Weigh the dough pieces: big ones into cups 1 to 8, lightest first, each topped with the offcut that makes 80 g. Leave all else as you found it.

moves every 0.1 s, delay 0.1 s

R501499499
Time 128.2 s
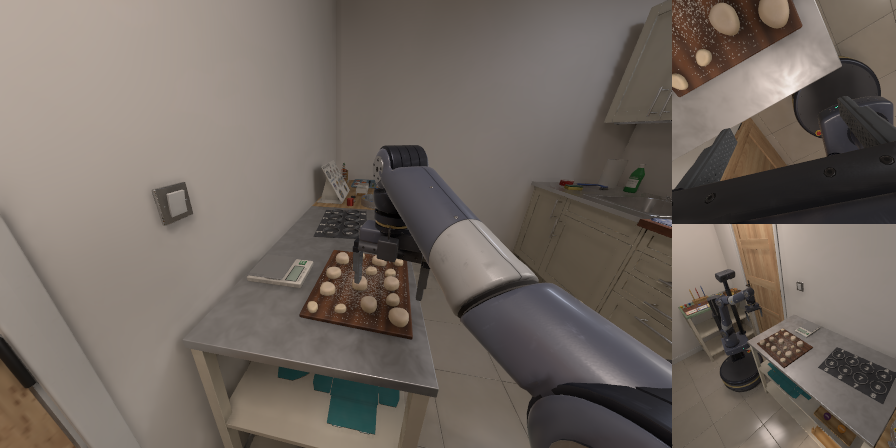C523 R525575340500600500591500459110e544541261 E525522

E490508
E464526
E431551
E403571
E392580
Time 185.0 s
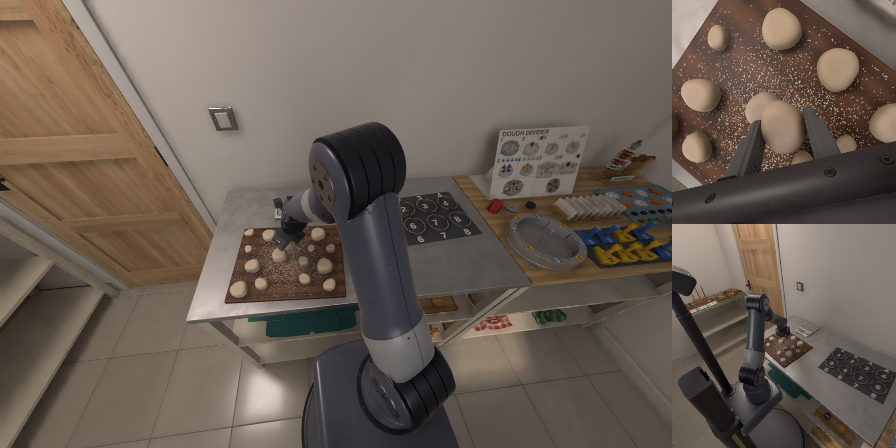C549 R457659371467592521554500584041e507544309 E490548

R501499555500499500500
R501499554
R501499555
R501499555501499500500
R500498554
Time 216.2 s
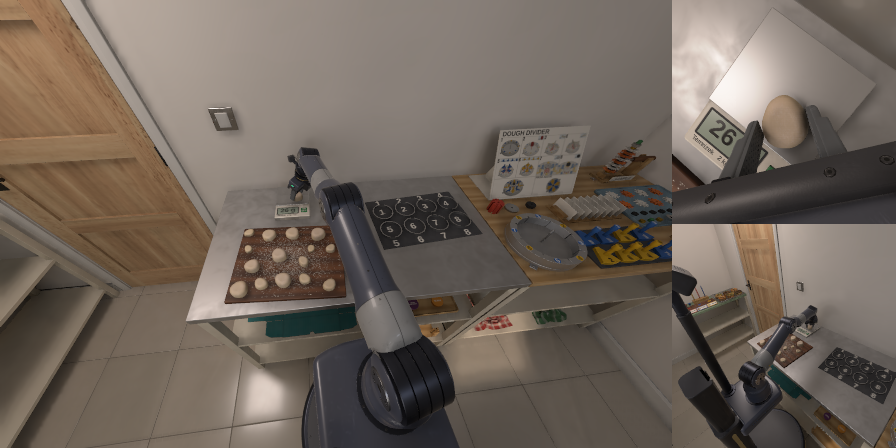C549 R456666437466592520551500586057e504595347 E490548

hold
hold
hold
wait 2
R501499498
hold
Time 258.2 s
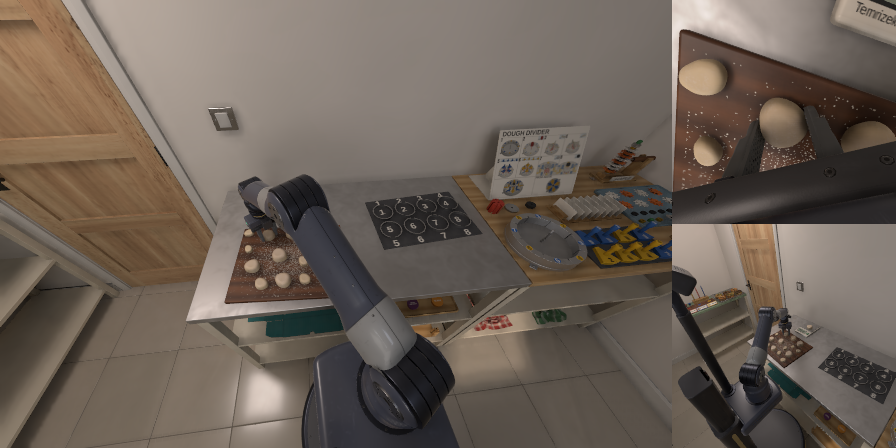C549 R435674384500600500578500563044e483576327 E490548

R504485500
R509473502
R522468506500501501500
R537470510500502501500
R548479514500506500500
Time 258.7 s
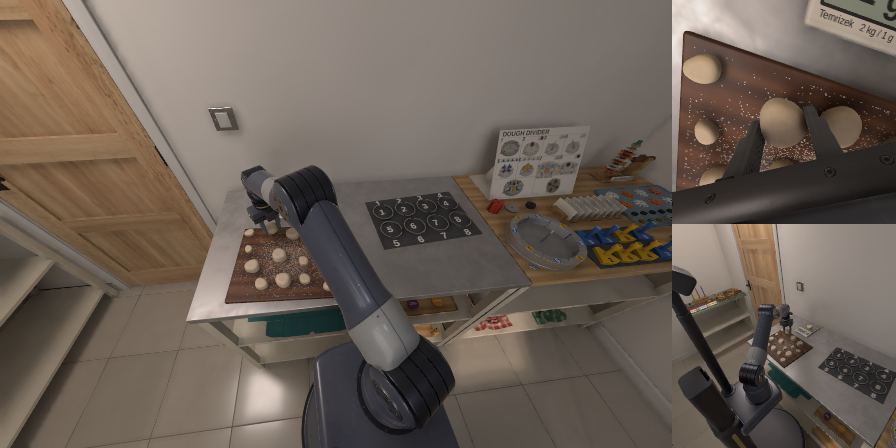C549 R442663386500600500578500562043e487570326 E490548

R552489515500510500500
R554496515500512500500
R555498515500512500500
R554499515500512499500
R553499515500513499500
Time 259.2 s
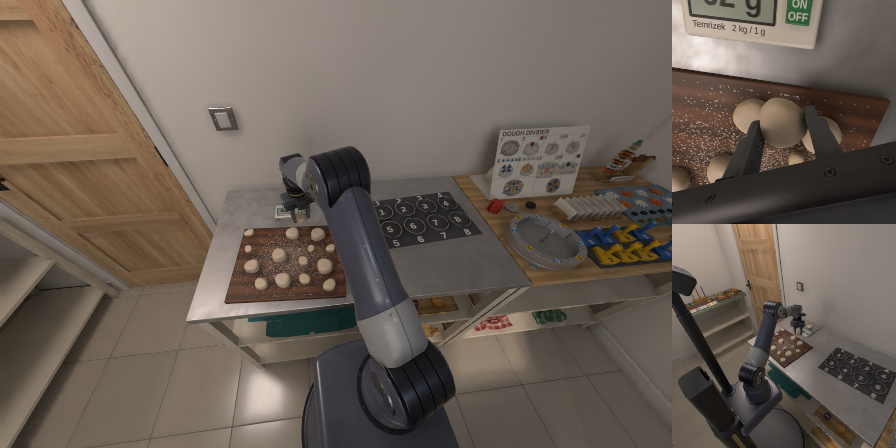C549 R470659395499600500589501546043e502561328 E490548

R553499516500513500500
R554499516500513500500
R553499515500512500500
R554499515501512500500
R554499515501513499500
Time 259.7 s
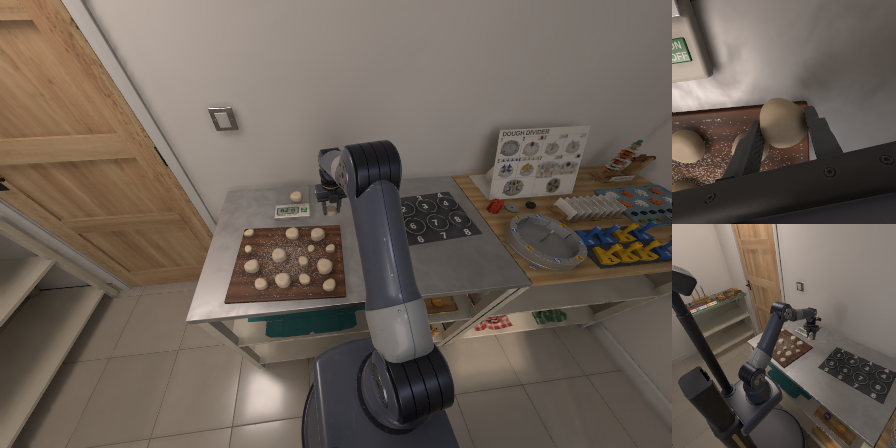C549 R498659405499600500597501524043e516560332 E490548

R553499515500513499500
R553499515500513500500
R553499515500513500500
R553500515500512500500
R553502515500510500500
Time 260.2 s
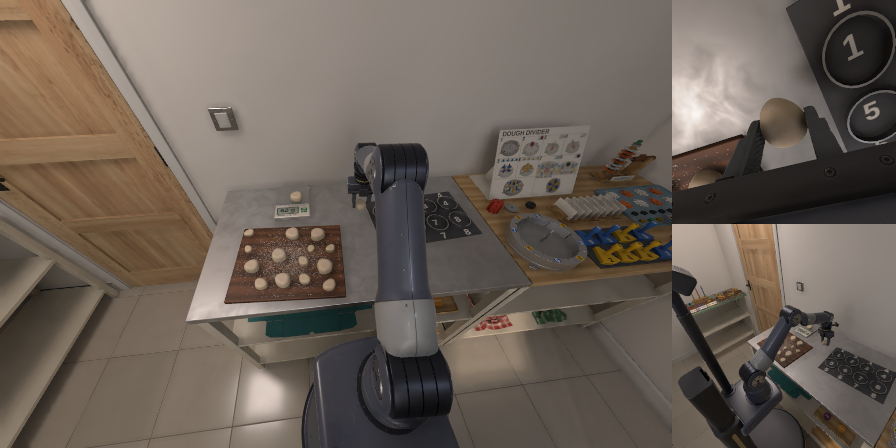C549 R527659414500600500600500499043e530564337 E490548

R550505514501507499500
R544510513501505499500
R531516509
R518518505
R508511502500500500500
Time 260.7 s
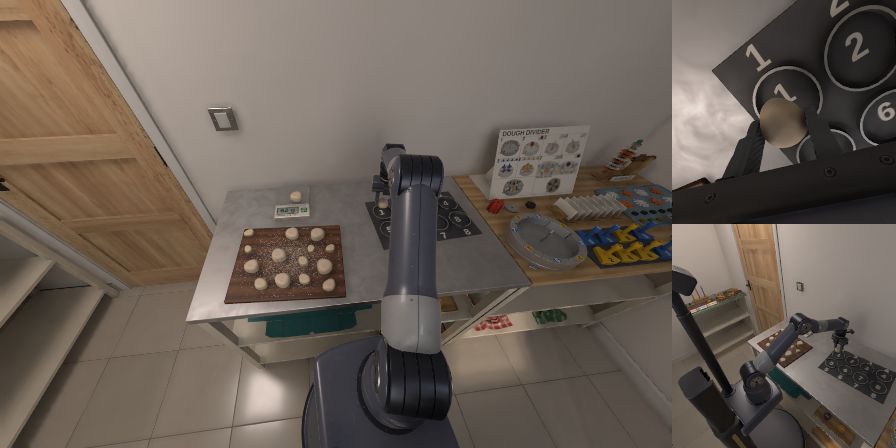C549 R550665421500600500599500489043e542573342 E490548

R502503500
hold
hold
hold
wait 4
R499510499
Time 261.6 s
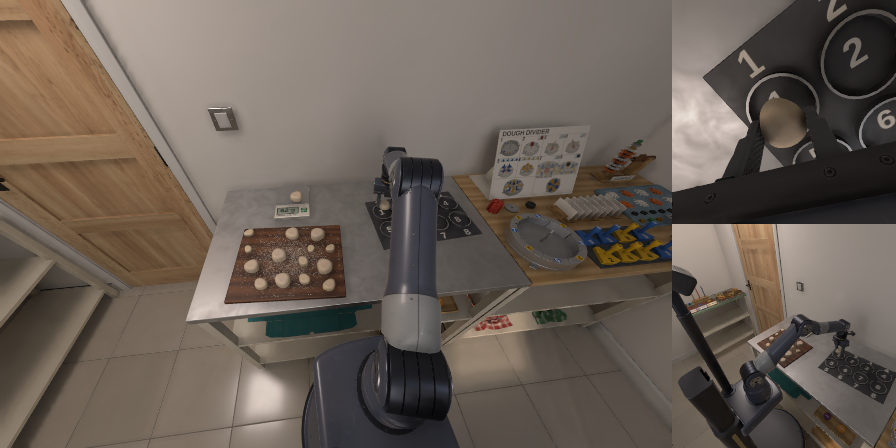C549 R551667421500600500599500489043e543575344 E490548

R499521500
R500523500
R500517499
R500509498
R500503499500500500510
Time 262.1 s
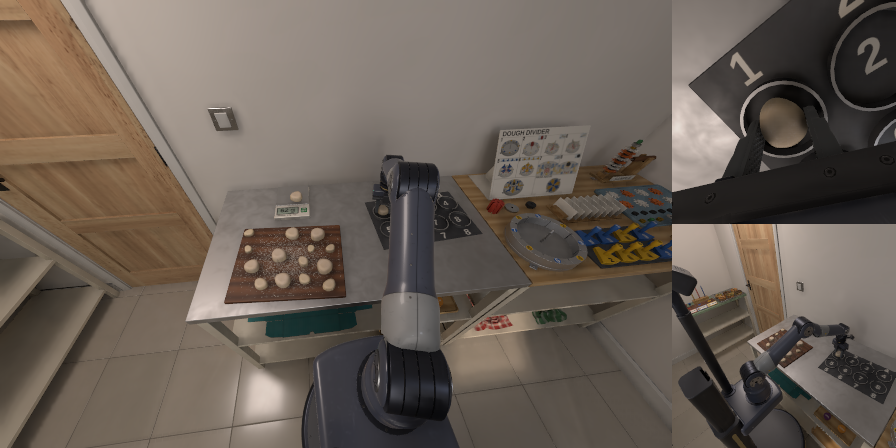C549 R551676421500600500599500489043e543579346 E490548

hold
hold
hold
hold
hold
R499486499
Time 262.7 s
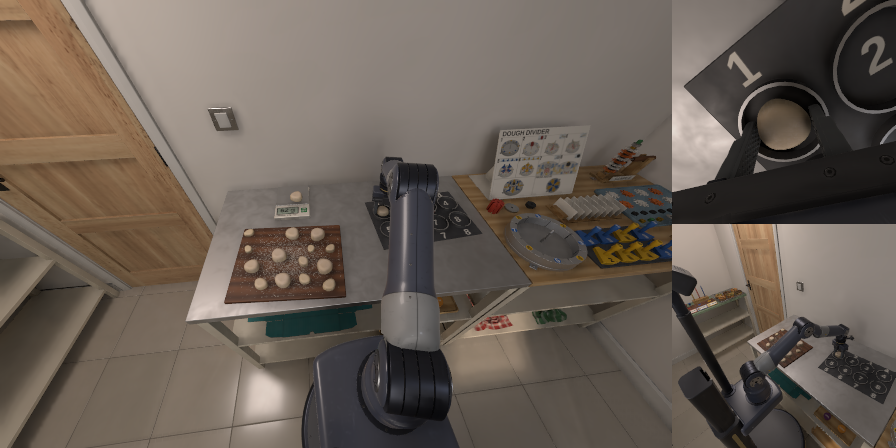C549 R551677421500600500599500489053e543580346 E490548

R496472497500499500504
R484465490501498500500
R472466483500497500500
R462473477500493500500
R457483474500490500500
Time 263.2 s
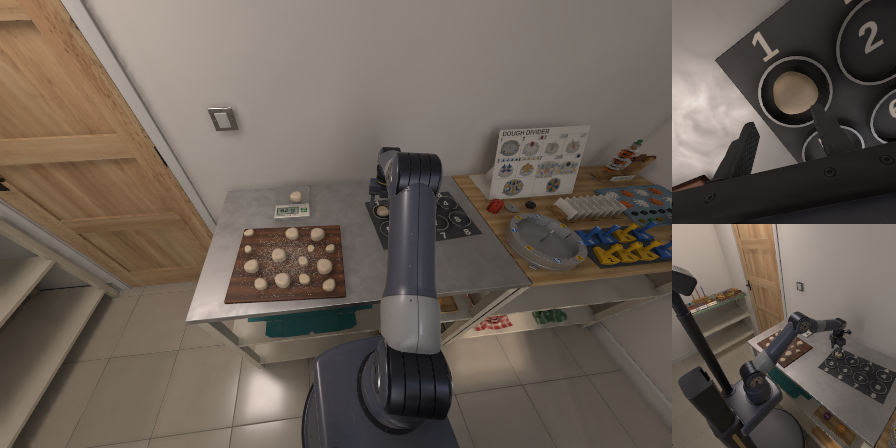C549 R544664418500600500600500491057e539569341 E490548

R455491473500489500500
R454496473499488500500
R454498472499488500500
R453499472500488500500
R453499472500487501500
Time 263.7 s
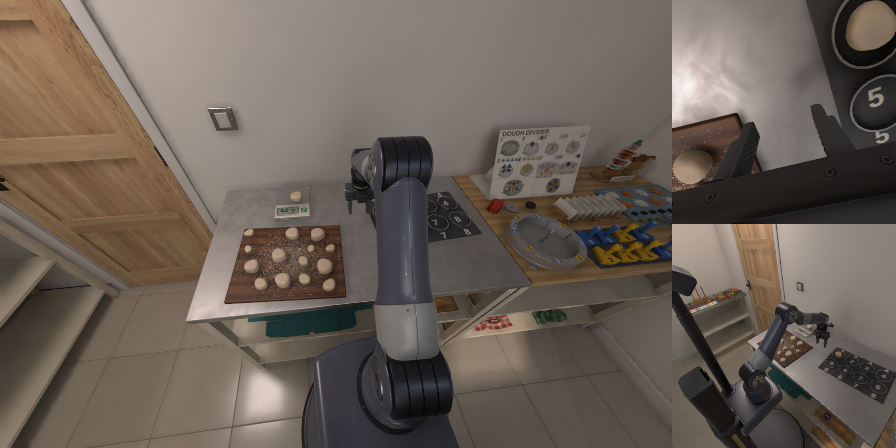C549 R520660403500600500599500512057e527557331 E490548

R455499473500487501500
R455499473500488500500
R454499473500488500500
R453500473500488501500
R455499473500488501500
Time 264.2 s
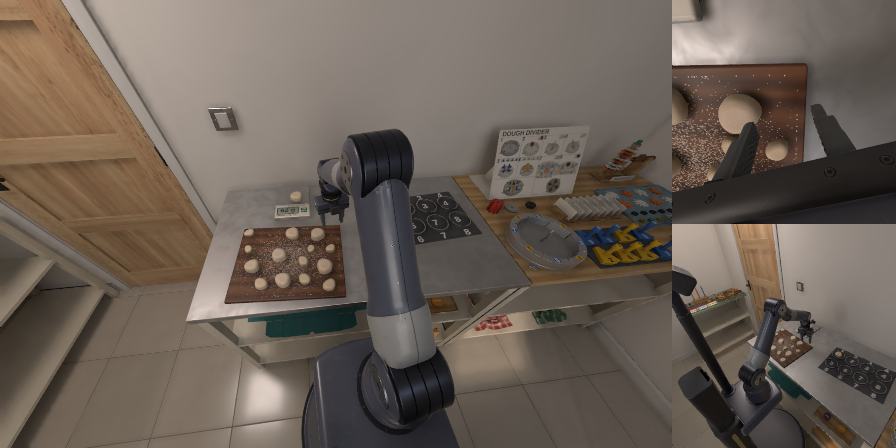C549 R494659388501600500593499536057e515551323 E490548

R455499473499487500500
R454499472499487500500
R455500473500488501500
R454499473500488501500
R454499473500488500500
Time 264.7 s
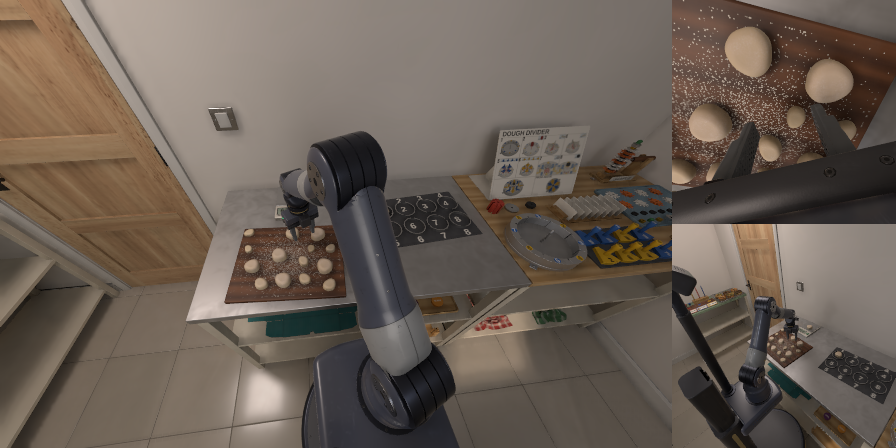C549 R469660373500600500582500557057e504549315 E490548

R454499473500487500500
R455500473500488501500
R455500473500489501500
R458500474500491500500
R461500476500494500500
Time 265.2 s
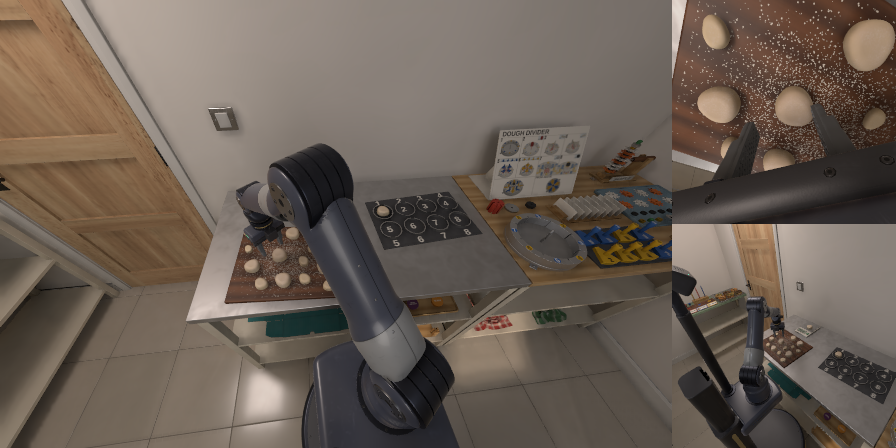C549 R443660358500600500567500574057e492551309 E490548

R469501481499497501500
R478501487
R489500493
R497500497500500500500
hold
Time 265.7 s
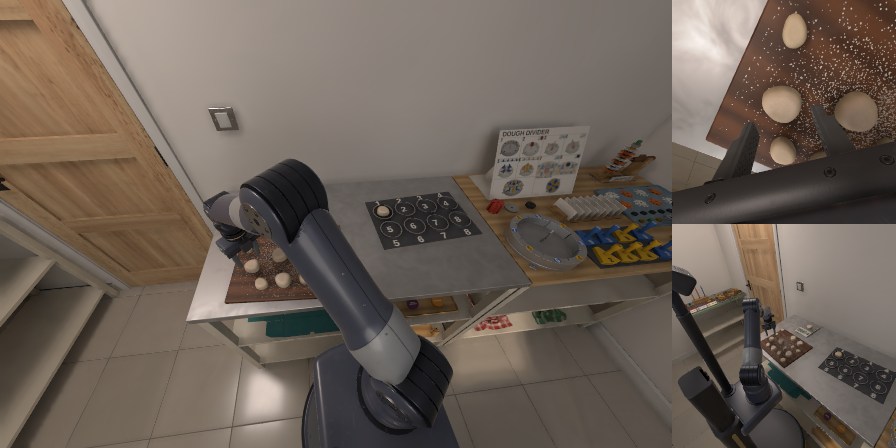C549 R428660349500600500563500578057e484555306 E490548

hold
hold
hold
R502499500
hold
R502499500
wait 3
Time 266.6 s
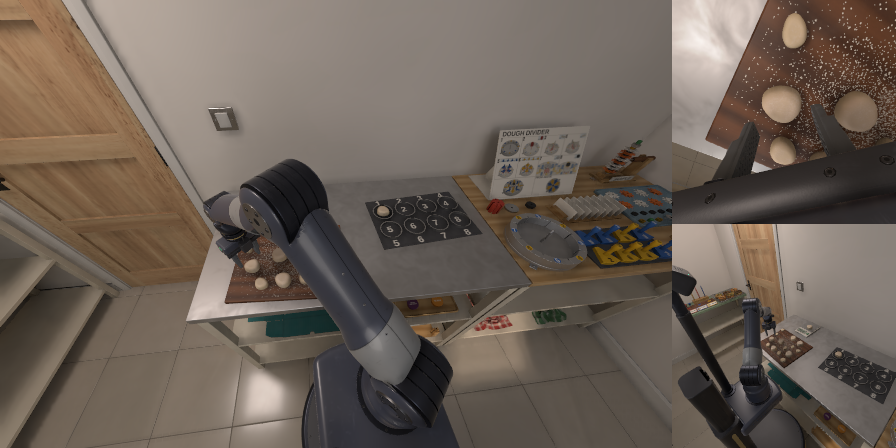C549 R429660350500600500563500578057e484555306 E490548

R500509499
R499518499500500500497
R500523499
R501524500500500501497
R501520500501500501497
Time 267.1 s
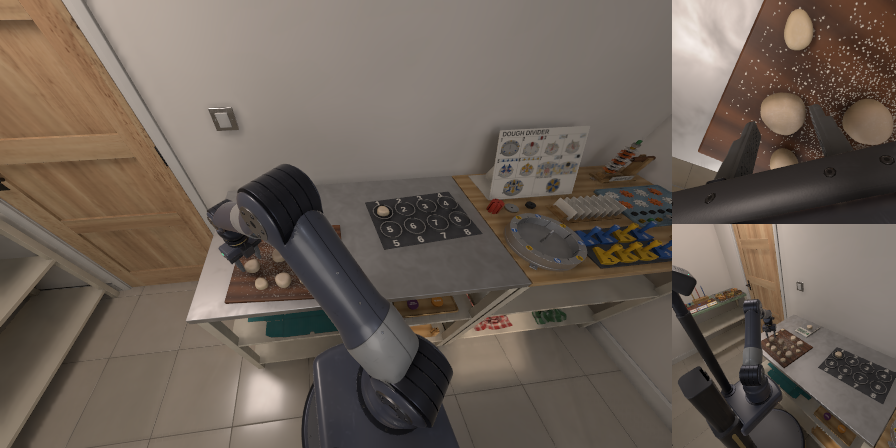C549 R428670350500600500563500578053e481559308 E490548

R501514499501500500497
R501507499500500500497
R501502499500500500497
R501500500500500500497
hold
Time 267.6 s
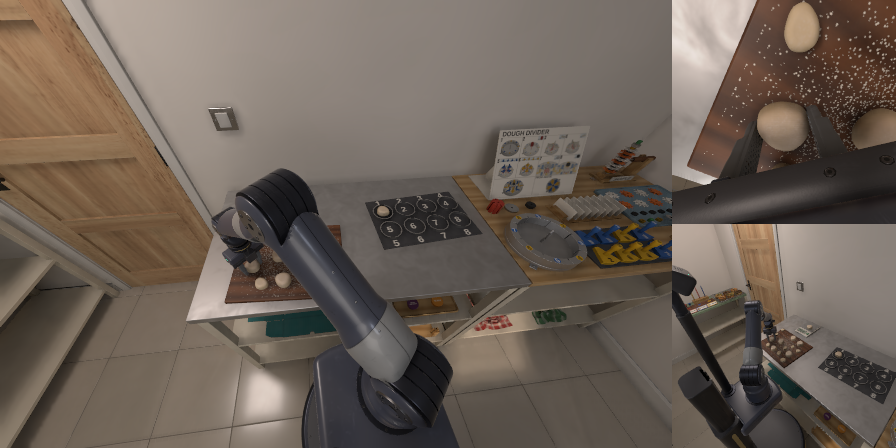C549 R428674350500600500563500578047e479561309 E490548

R501500499500500500497
R501500499500500500497
R501500499500500500497
R501500500500500500497
R501500500500500500497
R501500500500500500497
R501500499500500500497
R501500499500500500497
R501500499500500500497
R501500499500500500497
R502498500500500500496
R503486501500500500508
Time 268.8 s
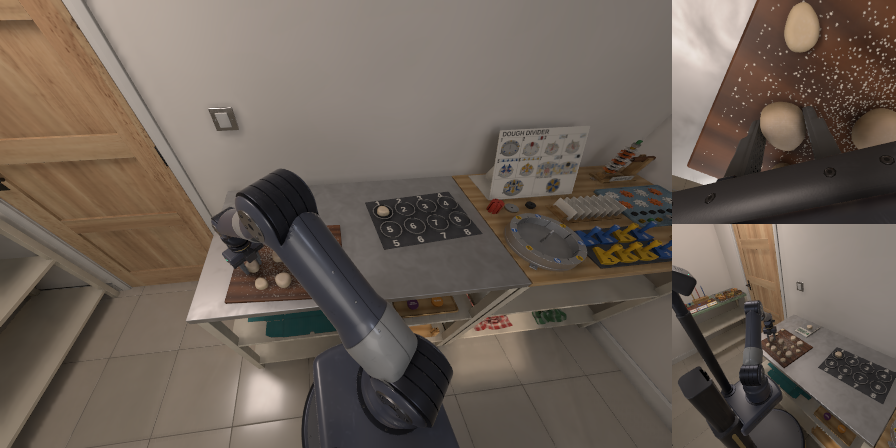C549 R428674350500600500563500578041e479561309 E490548

R508473503
R521468509
R535471516500502500500
R543480521500505500500
R547490523500507500500
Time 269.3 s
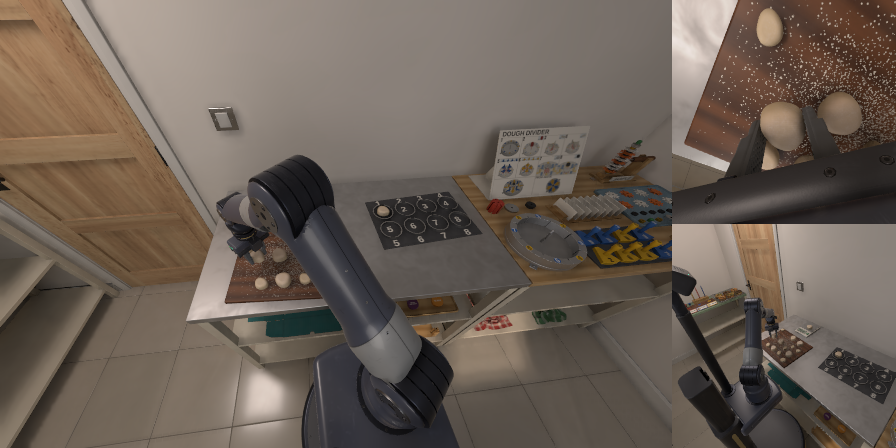C549 R437662354500600500564500577041e488553308 E490548

R549496524500510500500
R549498524500512500500
R550499524500513500500
R550499524500513500500
R549499523500513499500
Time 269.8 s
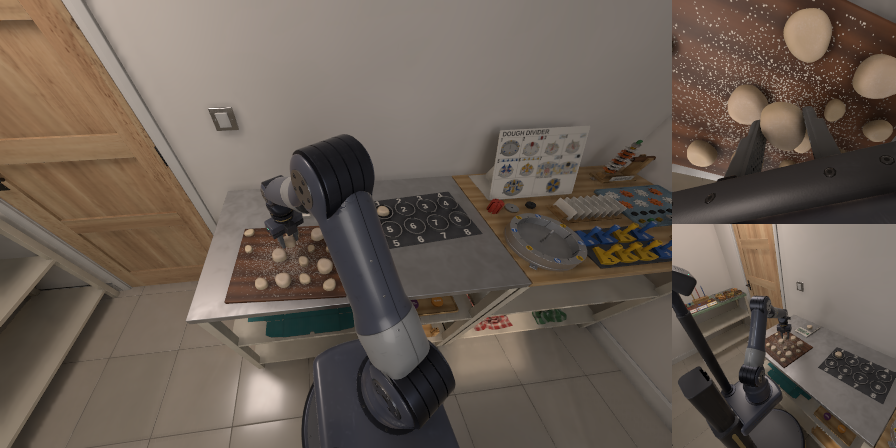C549 R463659368499600500578501563041e501549313 E490548

R549499524500513499500
R549499524501513500500
R550500524501513500500
R549499524500513500500
R549499524500513499500
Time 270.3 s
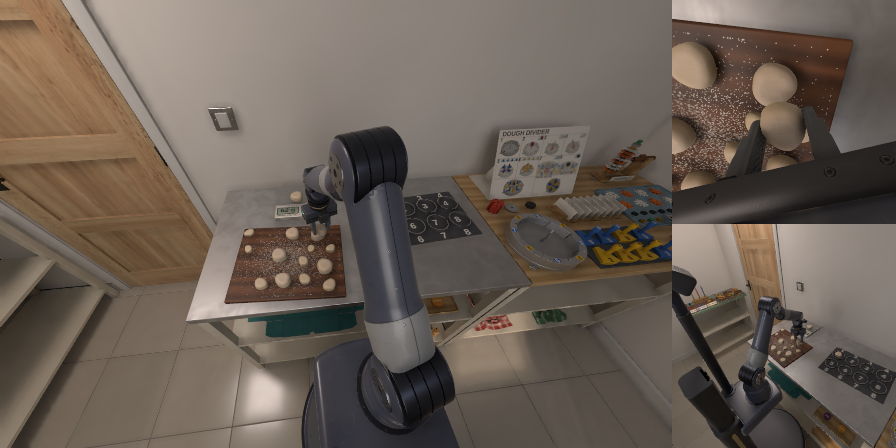C549 R489659381499600500591500542041e514549319 E490548

R549499523500513499500
R548499523500512500500
R549499524500512500500
R549499524501513500500
R549500524501513499500
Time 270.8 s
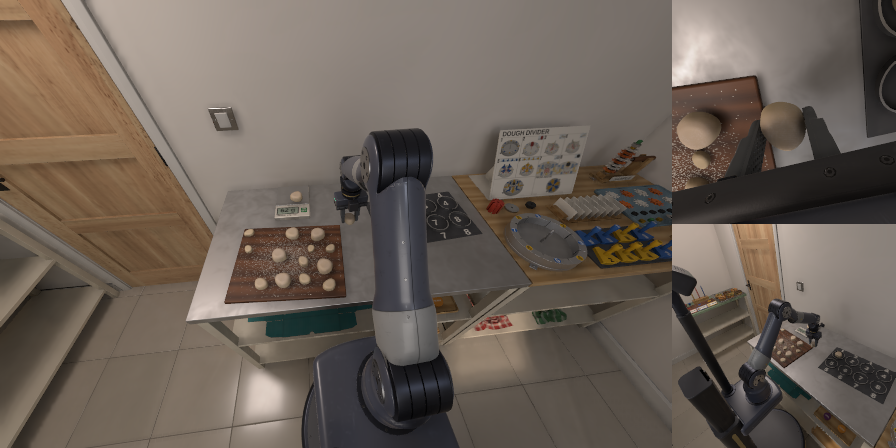C549 R515659395500600499598501519041e526552326 E490548

R549499524500513499500
R549499523500513500500
R548499523501513500500
R549499524501513500500
R548500523500513500500
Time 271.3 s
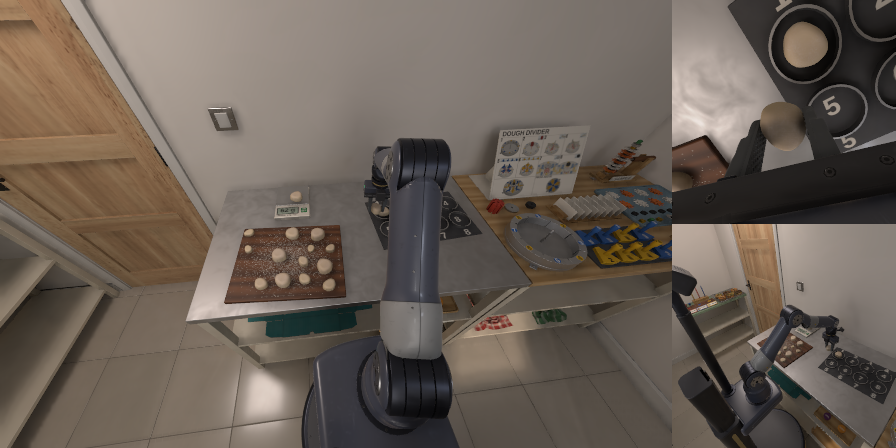C549 R542659409500600500600500494041e538560334 E490548

R549500523500511499500
R548502523501509499500
R545507522501506500500
R540512519500503500500
R528517513
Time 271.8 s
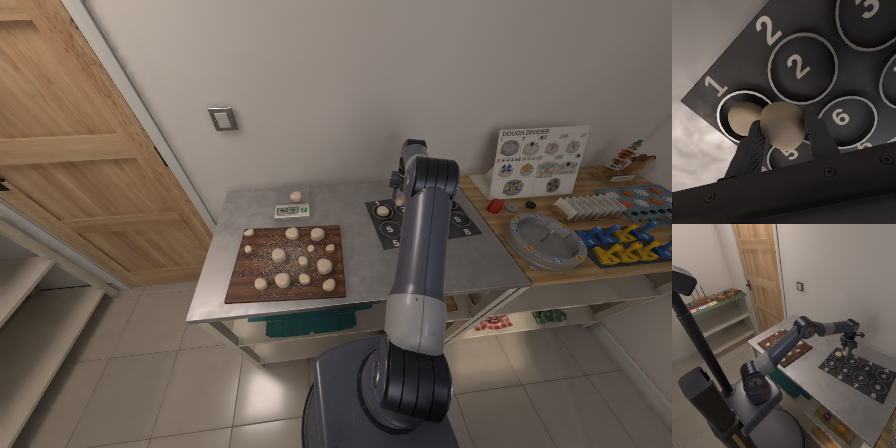C549 R568661422500600500597500476041e551576343 E490548

R515518507
R506511503
hold
hold
hold
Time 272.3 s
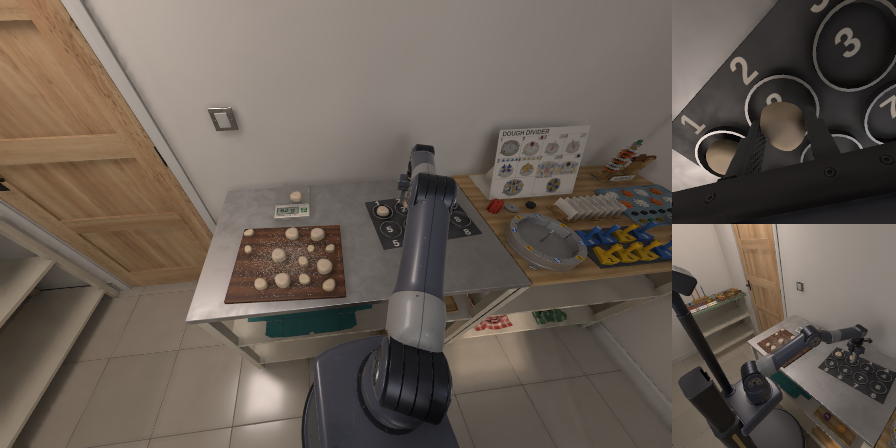C549 R576668426500600500597500475041e556588347 E490548

hold
hold
R498499499
hold
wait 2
R500509499
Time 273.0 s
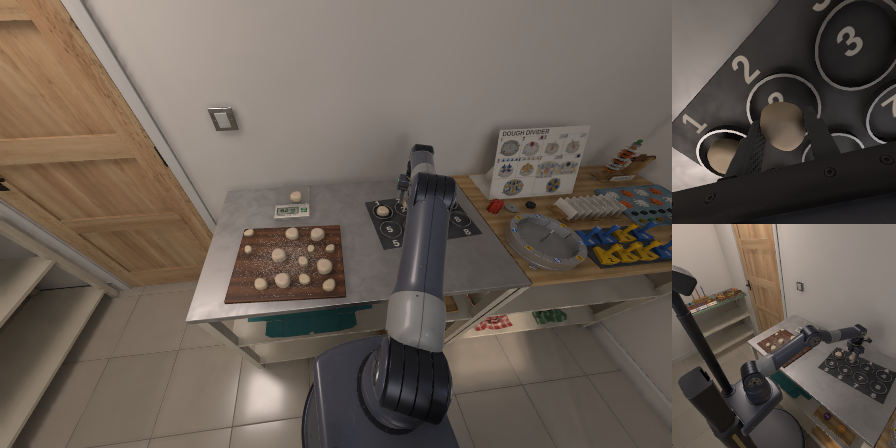C549 R576668426500600500597500475041e556588347 E490548

R500519499
R500521499
R500515499
R499508499
R499503499500500500512
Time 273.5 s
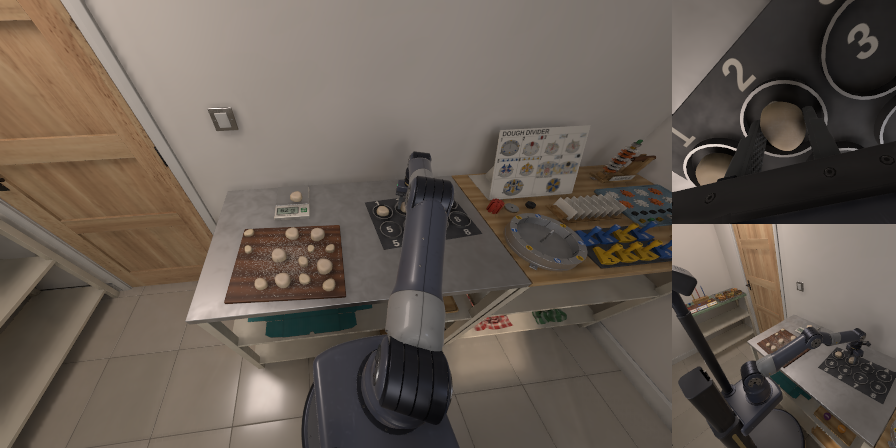C549 R576677426500600500597500475041e556591348 E490548

hold
R500501499
hold
hold
hold
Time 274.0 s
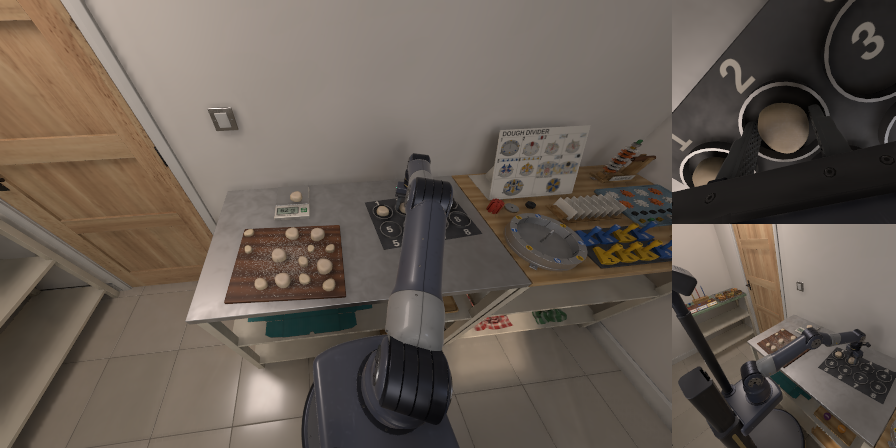C549 R575677426500600500597500475053e556592349 E490548

R499486499
R496473498501500500506
R485465494501499500500
R472467490500497500500
R461474487501494500500
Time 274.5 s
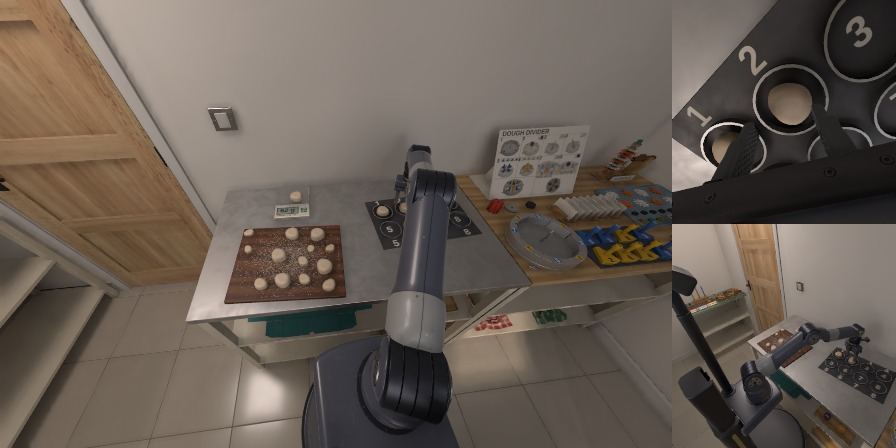C549 R571666425500600500597500476059e554584346 E490548

R455483484502492500500
R452490483502490500500
R451495484502489501500
R451498484502489501500
R450499483502489501500
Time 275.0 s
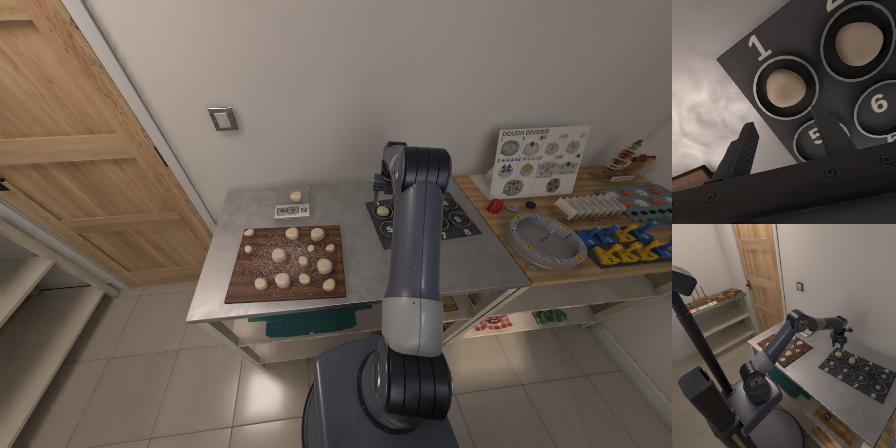C549 R546660417499600504600501493059e542566338 E490548

R450499482502489500500
R452499483502489500500
R451499483502489501500
R451499483502489501500
R451499483502489501500
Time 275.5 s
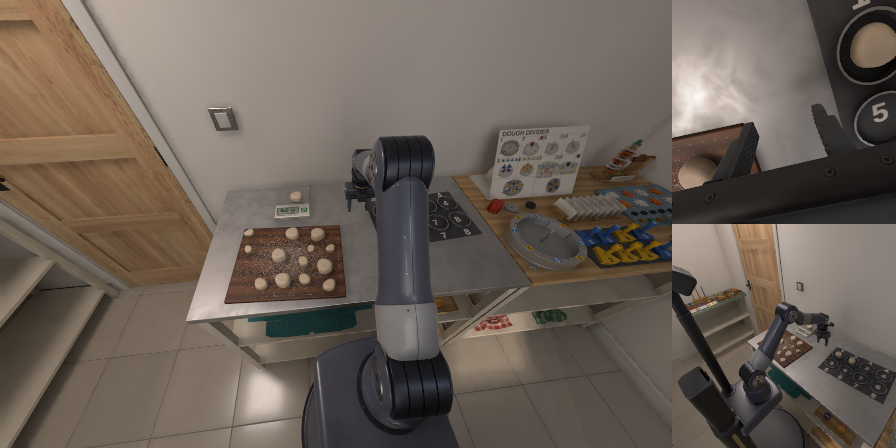C549 R519660407497600508599501514059e529557332 E490548

R451499483502488501500
R452499484502488501500
R451499484502489500500
R451499483502489500500
R451499483502489501500
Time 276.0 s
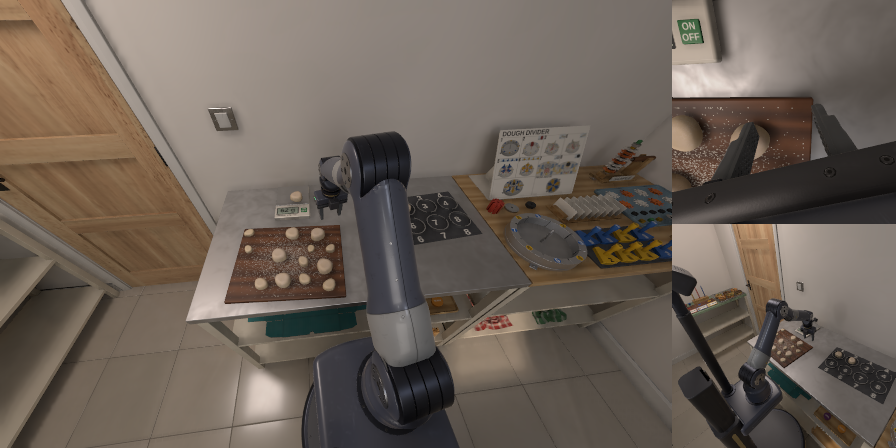C549 R491660398495599511593501535059e517554326 E490548

R452499483502489501500
R452500483502490501500
R454500484502492501500
R459500486501494501500
R467500488
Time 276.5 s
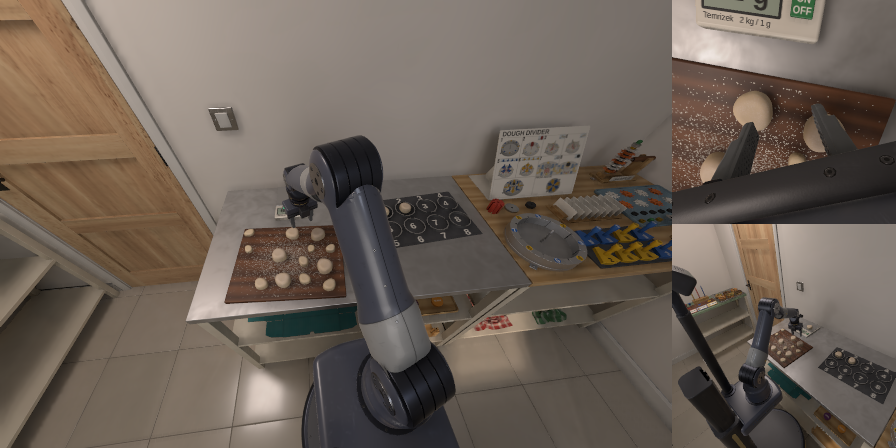C549 R463660389492599513585500553059e503554320 E490548

R476501491500499500500
R488500495
hold
hold
hold
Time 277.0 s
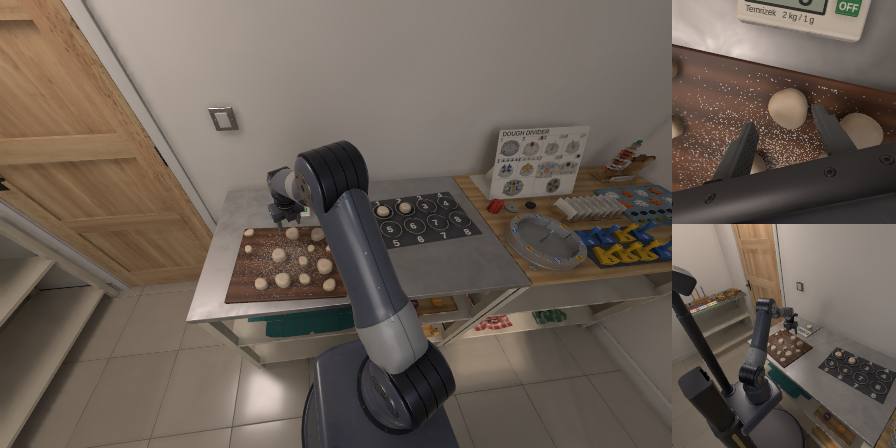C549 R457660386492599513585500553059e499555320 E490548

R501499499
hold
R502499499
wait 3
R502509500
R503519501500500500497
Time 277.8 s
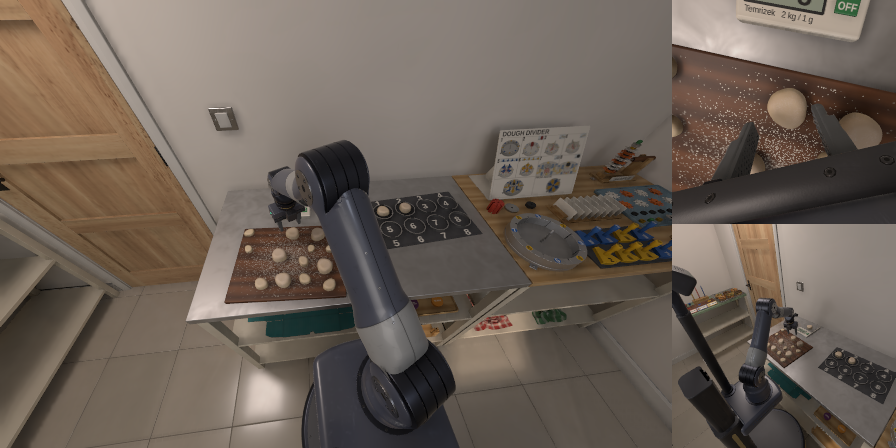C549 R457660387492599513585500553059e499555320 E490548

R503524500
R502524499500500501497
R501520499
R501514499501500500497
R501506499
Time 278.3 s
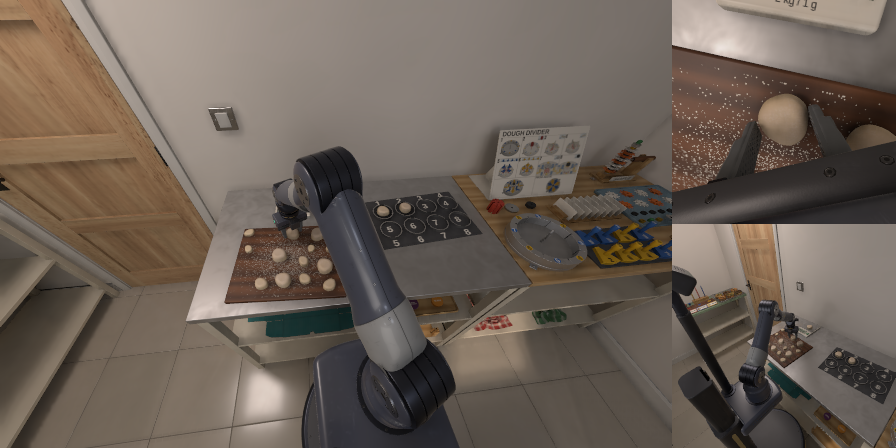C549 R458672387492599513585500553052e498560324 E490548

R501503499500500500497
hold
R501500499500500500497
R501500499500500500497
R501500499500500500497
R501500499500500500497
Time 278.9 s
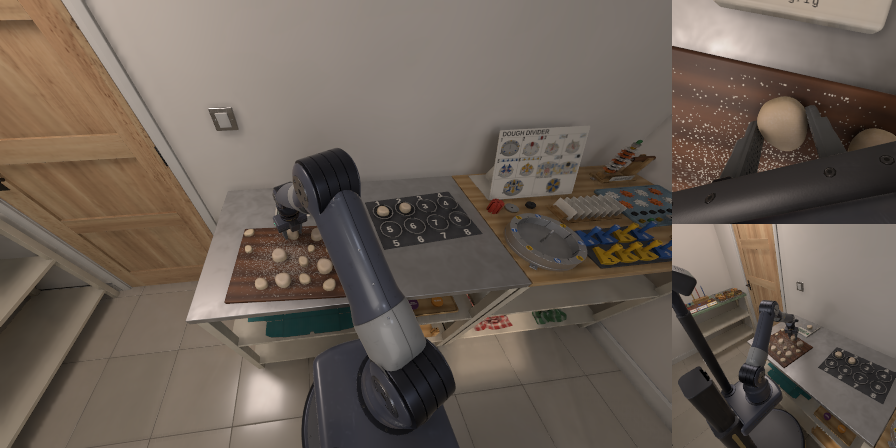C549 R458674387492599514585500553046e497561324 E490548

R501500499500500500497
R501500499499500500497
R501500499499500500497
R501500499500500500497
R501500499500500500497
R501500499500500500497
hold
R501498500
R503487500
